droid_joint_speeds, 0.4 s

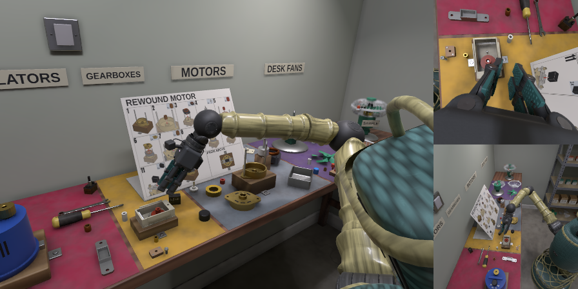R joints 156 65 47 118 -62 -62 3, 650 -282 108, 41 37 -83, 67 -74 0, 23. Torso joints 413. Camera 175 270 518, 45 -82 -35, -87 -49 2

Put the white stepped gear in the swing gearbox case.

[-0.08, 0.20, 0.23, 0.10, -0.80, -0.48, 1.41, 0.79, -0.002]
